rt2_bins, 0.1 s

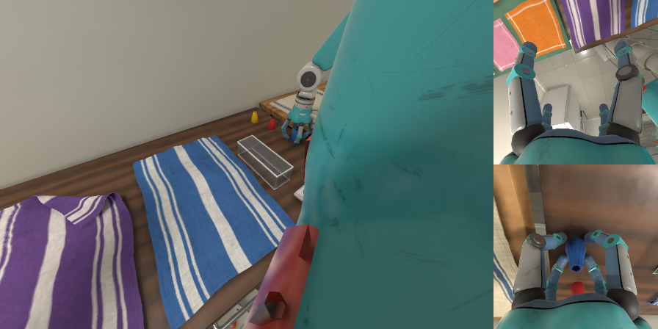R 219 -608 854, 0 1 -100, 90 43 1, 41, tips 0 -27 123, 26 0 123, 0 27 123, -27 0 123. L 405 260 1310, 0 0 -100, 0 -100 0, 126, tips 0 73 123, 73 0 123, 0 -73 123, -73 0 123. Base. Head -60 45. Camera 117 -70 1227, 36 -61 -71, -86 -51 0

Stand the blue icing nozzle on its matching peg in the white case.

0 128 128 128 128 128 128 176 128 130 128 126 128 128 128 126 128 130 128 128 128 128 128 128 128 128 0 128 128 128 128 128 128 128 128 128 128 128 128 128 128 128 128 128
